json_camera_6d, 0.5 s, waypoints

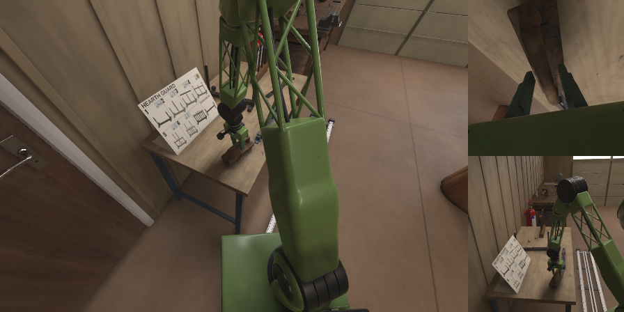R 23 -51 898, 13 59 80, -72 -50 48, 44. Base. Camera 1488, 0 -62 -78
{"arm": {"position": [0.023, -0.051, 0.898], "rotation": [-0.679, 0.640, -0.359, -0.722, -0.497, 0.481], "gripper": 0.044}, "base": [0.000, 0.000, 0.000]}

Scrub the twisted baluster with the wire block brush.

{"arm": {"position": [0.023, -0.051, 0.899], "rotation": [-0.679, 0.640, -0.359, -0.722, -0.497, 0.481], "gripper": 0.000}, "base": [0.000, 0.000, 0.000]}
